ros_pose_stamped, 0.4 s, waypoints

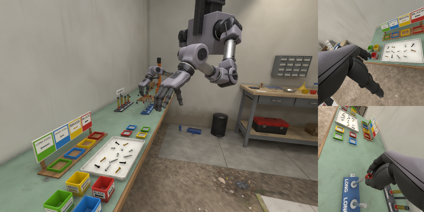R 412 -245 155, 0 0 -100, 95 30 0, 13, tips 15 32 124, 22 61 125, 5 59 125, -11 41 61, -27 39 55. L 593 425 283, 0 0 -100, -100 0 0, 96, tips 15 12 123, 26 -105 124, 5 -106 125, -16 -106 122, -40 -102 103. Base. Camera 907 911 464, -46 -83 -31, -88 48 2
right_pose: {position: {x: 0.4116, y: -0.2447, z: 0.1550}, orientation: {x: 0.591, y: 0.807, z: -0.002, w: 0.001}}
right_gripper: {position: 0.0132}
right_thumb: {thumb_x: 0.0149, thumb_y: 0.0317, thumb_z: 0.1242}
right_index: {index_x: 0.0217, index_y: 0.0610, index_z: 0.1254}
right_middle: {middle_x: 0.0050, middle_y: 0.0589, middle_z: 0.1247}
right_ring: {ring_x: -0.0115, ring_y: 0.0408, ring_z: 0.0607}
right_little: {little_x: -0.0273, little_y: 0.0386, little_z: 0.0550}
left_pose: {position: {x: 0.5927, y: 0.4251, z: 0.2828}, orientation: {x: -0.707, y: 0.707, z: 0.000, w: 0.000}}
left_gripper: {position: 0.0960}
left_thumb: {thumb_x: 0.0150, thumb_y: 0.0120, thumb_z: 0.1231}
left_index: {index_x: 0.0259, index_y: -0.1054, index_z: 0.1244}
left_middle: {middle_x: 0.0050, middle_y: -0.1062, middle_z: 0.1253}
left_ring: {ring_x: -0.0161, ring_y: -0.1063, ring_z: 0.1217}
left_little: {little_x: -0.0397, little_y: -0.1020, little_z: 0.1032}
base: {forward: 0.0000, left: 0.0000, turn_left: 0.000}

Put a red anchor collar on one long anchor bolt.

right_pose: {position: {x: 0.4120, y: -0.2414, z: 0.1427}, orientation: {x: 0.577, y: 0.817, z: 0.002, w: -0.001}}
right_gripper: {position: 0.0000}
right_thumb: {thumb_x: 0.0159, thumb_y: 0.0399, thumb_z: 0.1221}
right_index: {index_x: 0.0217, index_y: 0.0570, index_z: 0.1244}
right_middle: {middle_x: 0.0050, middle_y: 0.0560, middle_z: 0.1239}
right_ring: {ring_x: -0.0115, ring_y: 0.0408, ring_z: 0.0584}
right_little: {little_x: -0.0273, little_y: 0.0394, little_z: 0.0534}
left_pose: {position: {x: 0.5925, y: 0.4246, z: 0.2826}, orientation: {x: -0.707, y: 0.707, z: 0.000, w: 0.000}}
base: {forward: -0.0002, left: -0.0001, turn_left: 0.000}
